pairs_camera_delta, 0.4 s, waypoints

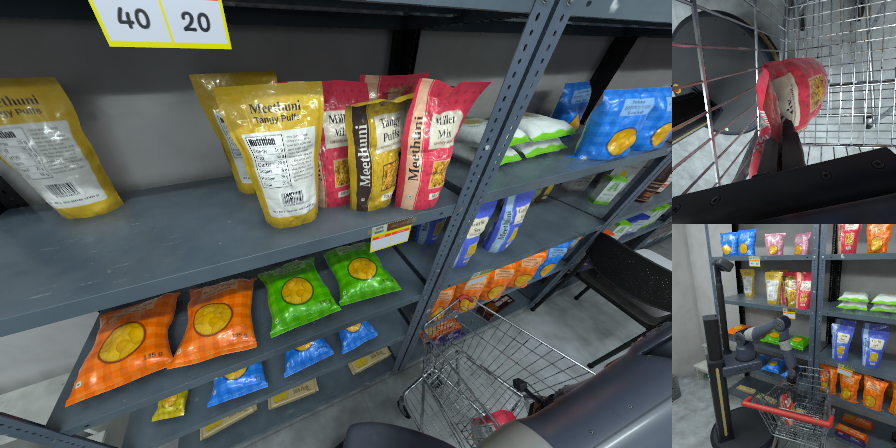R 527 610 643, -19 82 54, 72 -26 65, 2. Base. Head 13 38. Camera 1580, 0 -79 -61

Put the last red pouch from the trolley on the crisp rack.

position x=+6 y=-13 z=-3 rotation rx=-0.5 ry=+6.5 rz=+2.4 grip=-1 | base forward=+0 left=+0 turn_left=+0.0 | head pan=-0.1 tilt=+0.0
